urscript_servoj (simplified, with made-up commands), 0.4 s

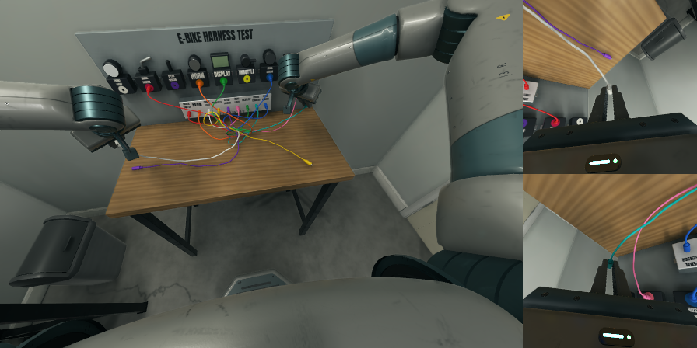R joints 111 31 -125 101 -118 83 -60, 742 -311 153, 49 -51 -71, 72 70 0, 12. L joints 114 48 -120 129 58 -96 124, 603 365 175, 50 49 -71, -69 72 0, 12. Torso joints 690. Base. Camera 129 -12 556, 58 -10 -81, -17 -99 0
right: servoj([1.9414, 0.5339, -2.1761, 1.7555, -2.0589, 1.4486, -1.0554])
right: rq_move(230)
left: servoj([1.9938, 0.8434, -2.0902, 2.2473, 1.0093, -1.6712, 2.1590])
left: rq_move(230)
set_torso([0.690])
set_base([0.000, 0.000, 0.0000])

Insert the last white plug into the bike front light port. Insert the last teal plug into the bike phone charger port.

right: servoj([2.0356, 0.7218, -2.1843, 1.8156, -2.1331, 1.2050, -1.4282])
right: rq_move(255)
left: servoj([2.0113, 0.9445, -2.0650, 2.0439, 0.9316, -1.3306, 1.6585])
left: rq_move(255)
set_base([0.000, 0.000, 0.0001])
